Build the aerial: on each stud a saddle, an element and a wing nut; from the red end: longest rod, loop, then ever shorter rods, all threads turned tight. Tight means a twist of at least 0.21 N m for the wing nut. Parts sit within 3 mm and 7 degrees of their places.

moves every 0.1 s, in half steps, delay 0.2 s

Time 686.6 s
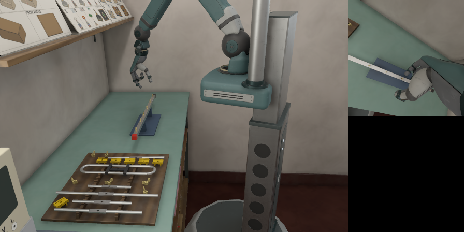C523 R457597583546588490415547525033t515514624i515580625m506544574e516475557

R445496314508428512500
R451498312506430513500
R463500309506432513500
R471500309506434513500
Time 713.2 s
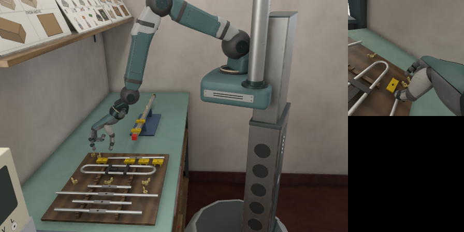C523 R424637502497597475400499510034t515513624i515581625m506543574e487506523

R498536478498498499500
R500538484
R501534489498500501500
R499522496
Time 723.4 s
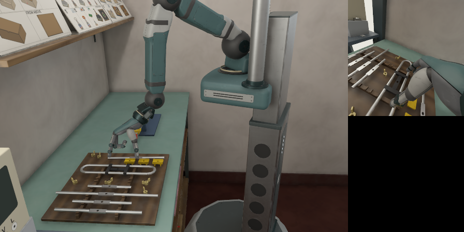C523 R448634483496591459400500509061t515495625i515599626m506544574e494501511

R493508496
R485518490
R479528483
R476534482498500501500
R482536486
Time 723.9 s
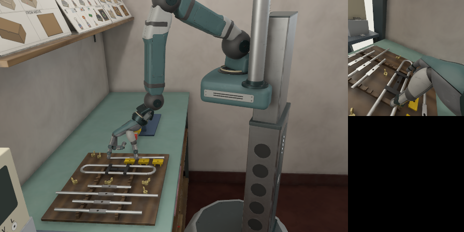C523 R446637481496591458400500509061t515495625i515599626m506544574e492505510

R490534493
R495526497
R498516501500500500500
hold
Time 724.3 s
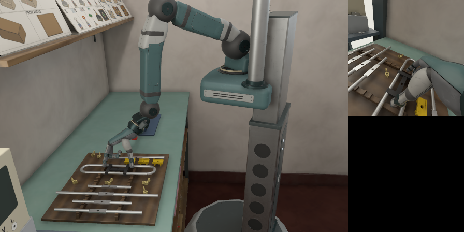C523 R443644478496591458400500509061t515495625i515599626m506544574e489512508

hold
R500500500
hold
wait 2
Rt500504500i500496500
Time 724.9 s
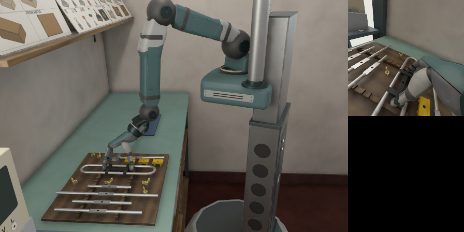C523 R443645478496591458400500509054t515500625i515594626m506544574e489512508

hold
Rt500504500i500497500
Rt500504500i500497500
Rt500504500i500497500
Rt500499500i500497500
Rt500502500i500498500
Rt500507501i500494501m500500498
Rt500512501i500491501m500500497
Rm500500497
R500494500m500500497
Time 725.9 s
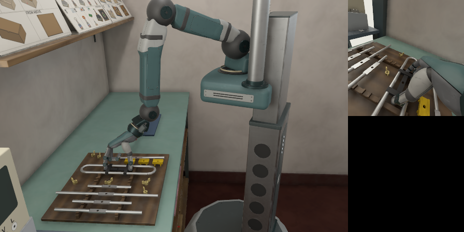C523 R443645478496591458400500509051t515502625i515592626m506544572e489512508

R500484500i501490501m500500497
R501464502m500500497
R501440502m500500497
R504430522500504500500
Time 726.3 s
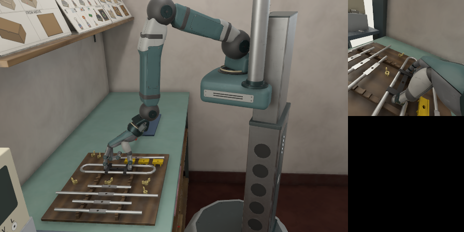C523 R443643478496591458400500509051t515502625i515592626m506544569e490509509

R509434556500510500500m500500497
R515452591499518498500
R519472613499524498500t501510500m500500497
R520484623500526500500
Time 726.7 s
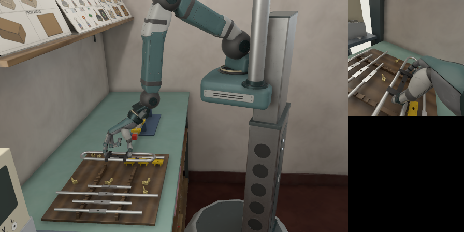C523 R444630486494591458401500514051t515502625i516592626m506544565e495497516

R519490628500528500500
R520492631502530499500
R520494631502530499500
R520494631500532500500
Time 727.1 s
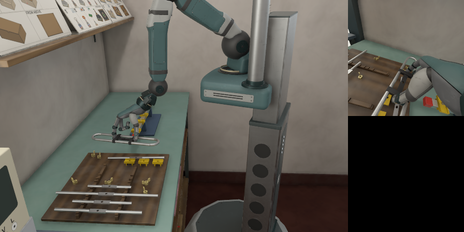C523 R449626514485590460406500535051t515502625i516592626m506544563e495493529

R520496631500534500500
R520496631502534499500
R522498631502534499500
R519500619502532499500
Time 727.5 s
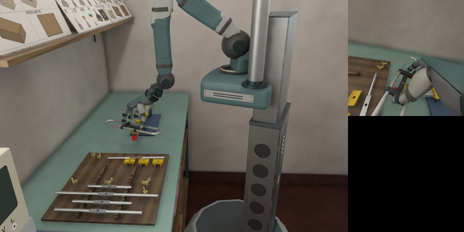C523 R453625536478590463415500553051t515502625i516592626m506544563e495491545

R518504599500526500500
R511508570502518499500
R508510542502510499500
R502510520
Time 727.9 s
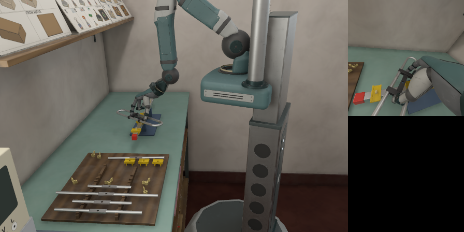C523 R457626558471590469428500569051t515502625i516592626m506544563e497491556

hold
R501502504
hold
hold
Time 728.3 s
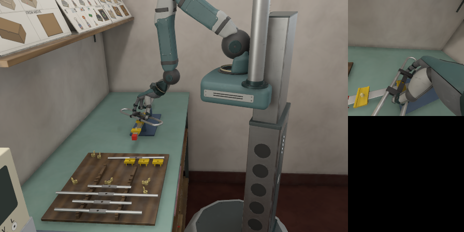C523 R457627561470591470429500571051t515502625i516592626m506544563e496492558

R500502500
R500508500
R500512500502498499500
R500512500
R500512500
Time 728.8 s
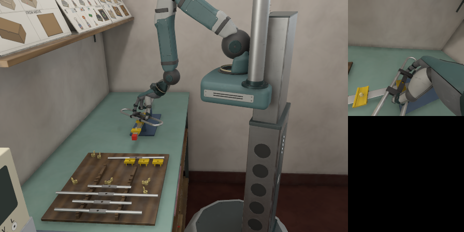C523 R457628561470591470429500571051t515502625i516592626m506544563e495494559

R500510500502498499500
R498506499509488493500
R495500497518474484500
R495496497526464480500
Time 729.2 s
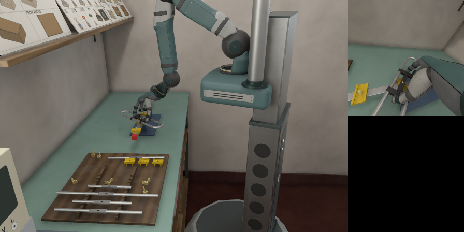C523 R457630561472592471428499569051t515502625i516592626m506544563e494495559

R497496497528460480500
R496498495529458484500
R496498495527458486500
R498498494528458488500
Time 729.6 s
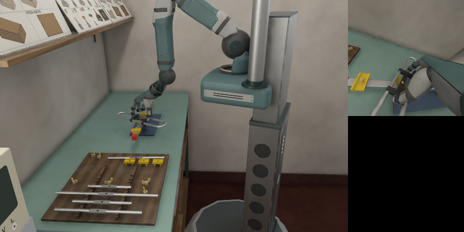C523 R457630561492599485411499545051t516502625i516592626m506544563e497492556

R498498494529458492500
R499500496526462495500
R499500496522468496500
R500504500512482497500
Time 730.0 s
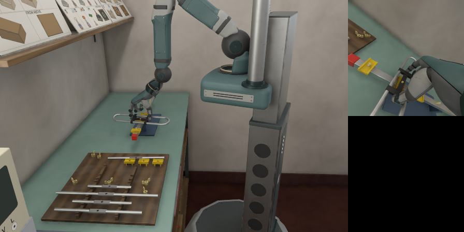C523 R456630560500600502402500520051t517502625i516593626m506544563e497490555

R501508502504494499500
R502508499
R501506496500500500500
R501504498
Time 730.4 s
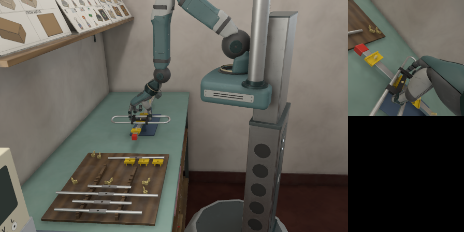C523 R456631560501600510400500509051t517502625i516593626m506544563e496491554

R501502502
hold
hold
hold
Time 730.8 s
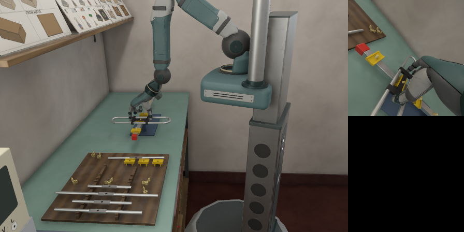C523 R457632560501600510400500509051t516502625i516593626m506544563e496492554

Rt500506501i500494501m500501500
Rt500501500i500499500m500501500
Rt500498500i500502500m500499500
Rt500496500i500503500m500499500
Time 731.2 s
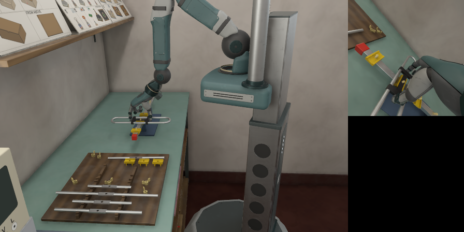C523 R457632560501600510400500509052t516502625i515593626m506544563e496492554

Ri500503500
Rt500496500m500500502
R500498500m500500506
R500488500i500501500m500500507
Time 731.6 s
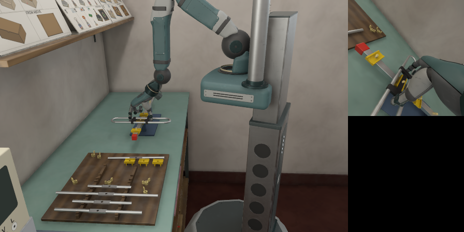C523 R457632560501600510400500509058t516497625i515597626m506544563e496492554

R500478500m500500506
R500472500m500500505
R500474500m500500504
R500484500
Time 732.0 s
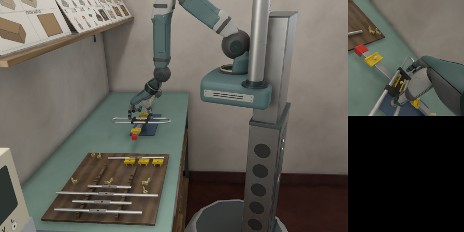C523 R457628560501600510400500509060t516496625i515598626m506543572e499488554

R500494500
hold
hold
R500498500
R500490500e500490500
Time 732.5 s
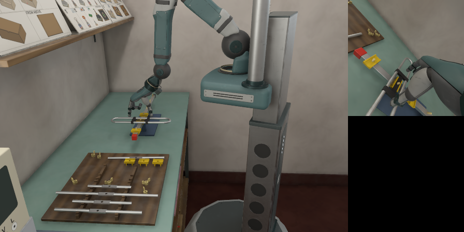C523 R457626560501600510400500509060t516496625i515598626m506543574e501487553

R500474500e498474501
R500458500e500458500
R500446500e506448498
R500444500e508448498
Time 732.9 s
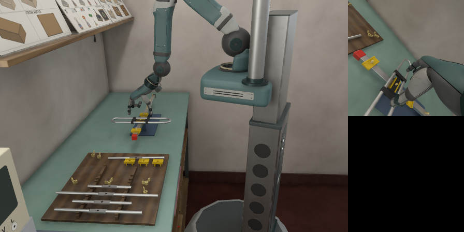C523 R456621560501600510400500509060t516496625i515598626m506543574e501482553

R500448500e504450499
R500454500e500454500
R500456500e498456501
R500456500e498456501
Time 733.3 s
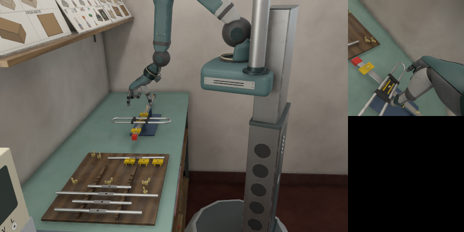C523 R456609560501600510400500509060t516496625i515598626m506543574e502471553

R500458500e498458501
R500466500e492464502
R500480500e490480503
R500494500
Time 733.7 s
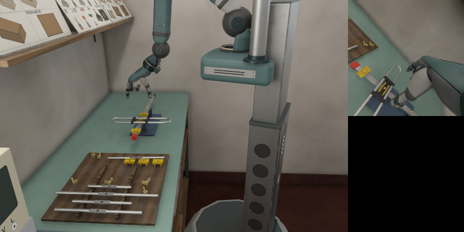C523 R457602560501600510400500509060t516496625i515598626m506543574e501463553

hold
hold
hold
R503504489502494501500t500502500i500499500
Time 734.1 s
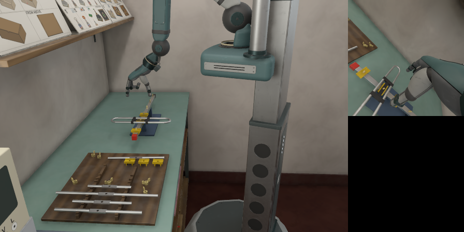C523 R457601560501600510400500509060t516496625i515598626m506543574e500462553

R504512472507484502500t500511500i500489500
R509524450512472505500t500511500
R513534428516460506500t500510499i500491499
R517544406521450509500t500510500i500491500
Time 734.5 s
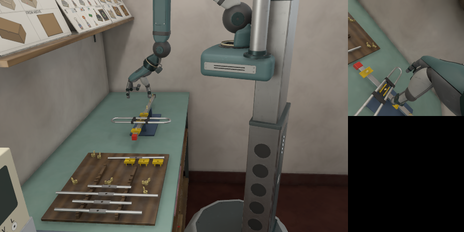C523 R457604555498599514400498498047t516504625i515589626m506543574e498464550

R519550391524440512500t500511500i500489500
R521554384525438514500t500511500i500489500
R523556383523436516500t500509499i501491499m500500499
R523556383524436518500t499500500i500496500m500500501
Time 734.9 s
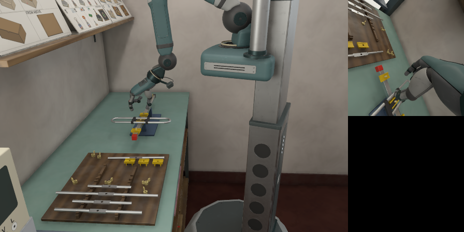C523 R460613536483595527409495459028t516517625i515576626m506543574e488475537

R523556383524438518500t500499500
R525558383522438521500t501513498i501485497m500500499
R524558385521440521500t500502500i499500500m500501500
R523556396519448522500i499504500m499500500
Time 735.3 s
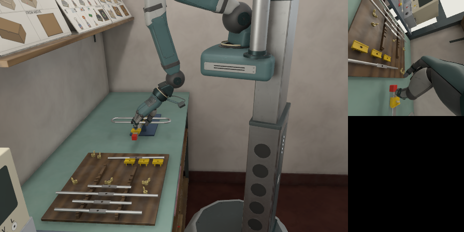C523 R463625513459586530436496423020t516522624i516569625m506543574e483492517

R521552411516456518500i499508501m500500501
R515542435510468514500
R509532458507480509500
R506518477502490506500
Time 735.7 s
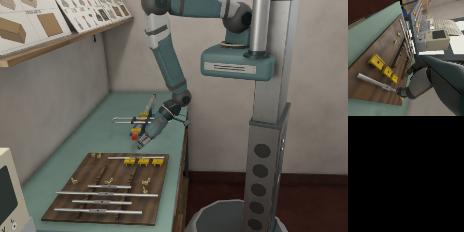C523 R466635496440576524463500407022t515521624i515572625m506544574e486507501

R504508491
hold
hold
hold
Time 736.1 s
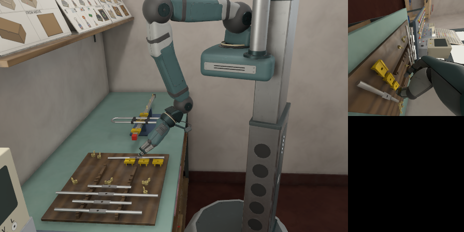C523 R466637493437574522467499406022t515521624i515573625m506544575e486510499

hold
R500508500
R500520500
R500532500
R500538500
R502536501
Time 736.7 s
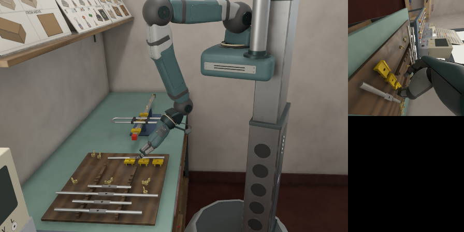C523 R466642493437574522467500406022t515521624i515573625m506544575e486514498

R502530499
R500520500
R500512500
R500504500
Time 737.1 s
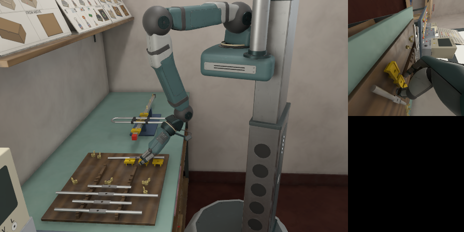C523 R467647493437574522467500406022t515521624i515573625m506544575e486520498

hold
hold
R500500500t500505500i500495500
hold
Rt500505500i500495500
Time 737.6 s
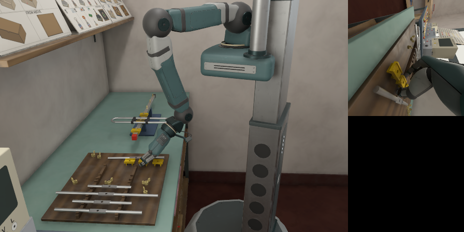C523 R466648493437574521467499406019t515523624i515570625m506544575e486521498

Rt500504500i500495500
Rt500504500i500495500
Rt500504500i500495500
Rt500501500i500498500
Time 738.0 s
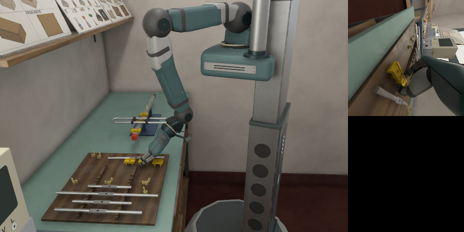C523 R466648493437574522467499406012t515527624i515566626m506544575e486521498

Rt500504499i501495499m500500498
R500498500t500507498i501492498m500500497
R500490500m500500497
R500476500t500509498i501491498m500500497
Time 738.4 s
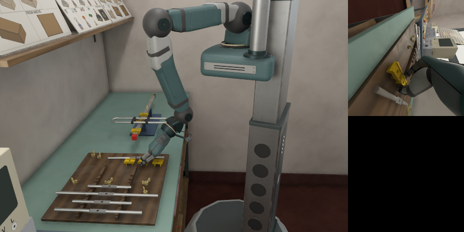C523 R466648493437574522467499406010t515529624i515564626m507544572e486521498

R500452500m500500497
R500432506m500500497
R497424534500508500500m500500497
R494428568500518500500
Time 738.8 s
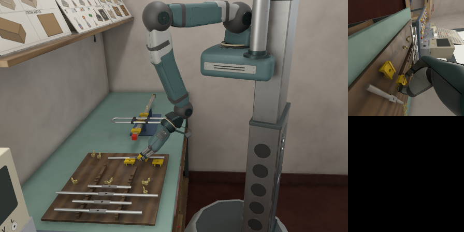C523 R467639493437574522467499406010t515529624i515564626m507544569e486512499

R492448598500526500500t501508498m500500497
R489470615500532500500
R488486626500536500500m500500497
R487490630500538500500
